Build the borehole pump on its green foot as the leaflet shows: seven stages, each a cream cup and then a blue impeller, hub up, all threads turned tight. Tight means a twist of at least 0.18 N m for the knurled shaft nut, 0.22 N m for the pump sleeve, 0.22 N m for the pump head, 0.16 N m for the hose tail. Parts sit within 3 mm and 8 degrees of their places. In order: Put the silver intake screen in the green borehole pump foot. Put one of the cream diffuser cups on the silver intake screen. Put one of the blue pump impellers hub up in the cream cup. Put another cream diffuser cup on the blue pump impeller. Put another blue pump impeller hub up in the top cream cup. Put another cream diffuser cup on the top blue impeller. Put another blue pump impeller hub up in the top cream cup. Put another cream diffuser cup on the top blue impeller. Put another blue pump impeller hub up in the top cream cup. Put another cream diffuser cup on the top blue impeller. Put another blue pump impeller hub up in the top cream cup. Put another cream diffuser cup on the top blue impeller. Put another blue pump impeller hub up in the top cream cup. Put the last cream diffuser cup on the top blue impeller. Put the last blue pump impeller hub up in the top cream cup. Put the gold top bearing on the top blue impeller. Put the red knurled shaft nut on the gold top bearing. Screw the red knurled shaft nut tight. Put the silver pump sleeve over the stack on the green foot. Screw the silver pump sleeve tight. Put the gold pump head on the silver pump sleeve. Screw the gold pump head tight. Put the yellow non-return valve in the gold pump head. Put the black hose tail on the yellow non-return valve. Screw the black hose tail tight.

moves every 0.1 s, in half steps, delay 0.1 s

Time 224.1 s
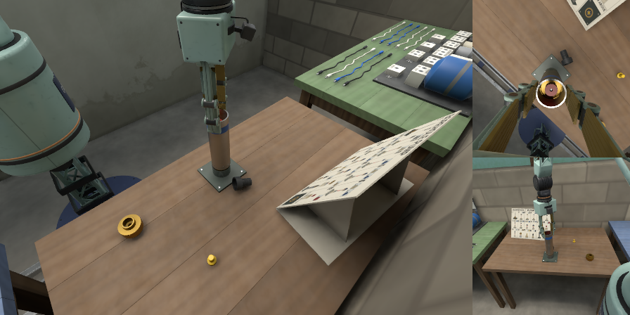C548 R482591362500600500475500403059e438397372

R500502500500580500500
R500502500500580500500
R500502500500580500500
R500502500500580500500
R500502500500580500500
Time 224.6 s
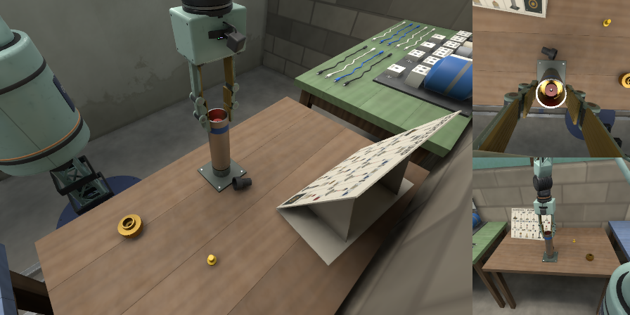C548 R482591362500600500415500448059e438397372

R500502500500578500500
R500502500500578500500
R500502500500580500500
R500502500500580500500
R500502500502580499500
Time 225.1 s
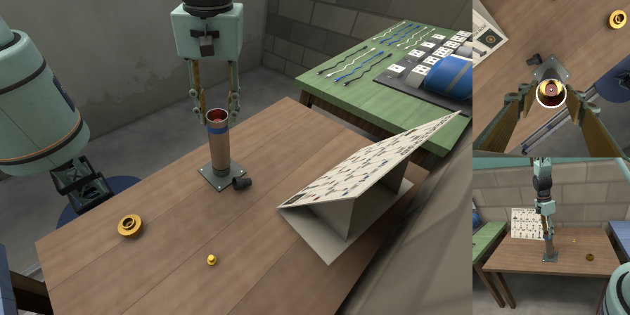C548 R482591362500600500402500522059e438397372

R500502500502580499500
R500502500500580500500
R500502500500580500500
R500502500500580500500
R500502500500580500500
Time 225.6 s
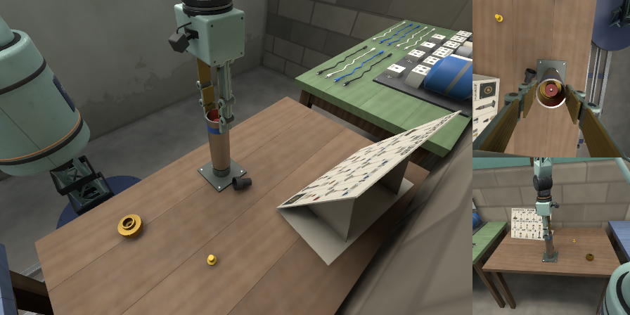C548 R482591362500600500452500588059e438397372

R500502500500580500500
R500502500500570500513
R500502500500538500500
R500502500500510500500
hold
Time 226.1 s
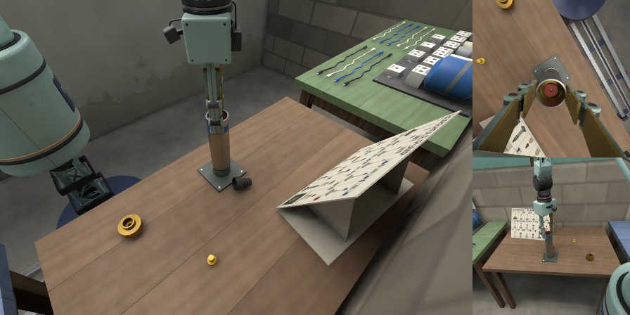C548 R482591362500600500499500600071e438397372

hold
hold
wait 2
R500500500500466500500
R500500500500432500500
R500500500500420500500
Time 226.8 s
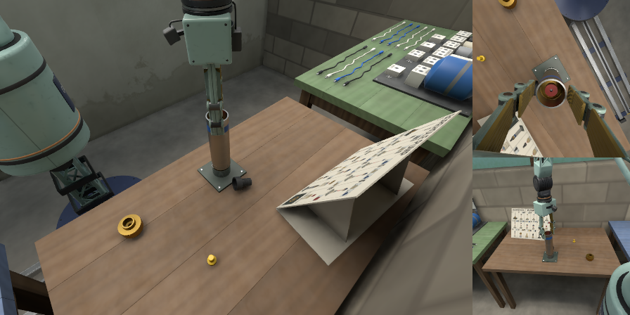C548 R482591362500600500481500598072e438397372

R500500500500420500500
R500500500500420500500
R500500500500418500500
R500500500500420500500
R500500500500420500500
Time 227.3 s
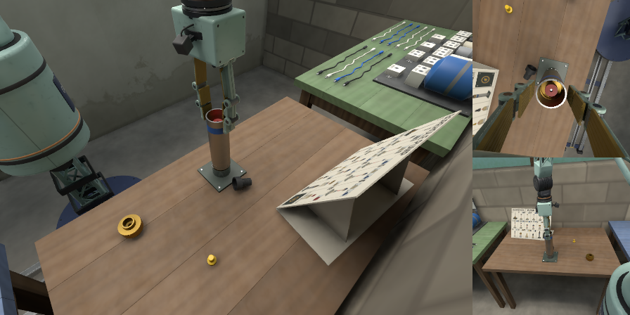C548 R482591362500600500422500562072e438397372

R500500500500420500500
R500500500498420501500
R500500500498420501500
R501500502500420500500
R500500500500420500500
